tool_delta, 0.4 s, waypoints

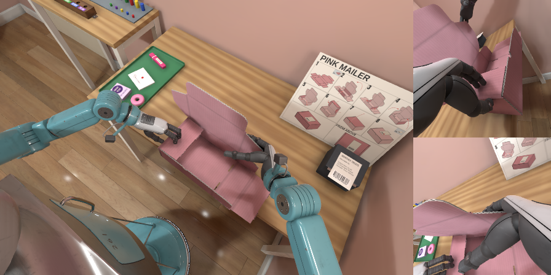R 106 546 252, -79 34 51, 61 47 64, 96, tips 15 -13 123, 21 106 124, 4 107 125. L -127 670 327, 24 97 -7, -97 25 4, 36, tips 16 -30 122, 21 -79 125, 4 -84 124. Base. Camera 1553, 2 89 45, 100 -2 0

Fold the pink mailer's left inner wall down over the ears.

R500499501t500501501i500501500m500500501 L490496510495506532515t499513502i500503501m501504502 B500500500
